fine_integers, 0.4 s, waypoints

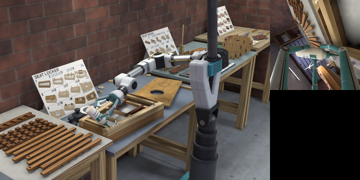R 396 493 153, 0 94 -34, -83 -19 -52, 51, tips 0 -29 199, 24 15 199, -34 19 200. Base. Camera -725 1713 971, 54 -75 -37, -81 -59 1
39553,49347,15270,-17440,9285,6511,5107,0,-2886,19851,2418,1450,19877,-3380,1896,19975,0,0,0

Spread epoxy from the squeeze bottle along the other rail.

39652,50905,17670,-17367,9389,6584,3692,0,-2528,19695,1329,1503,19685,-1698,929,19577,82,-34,-3
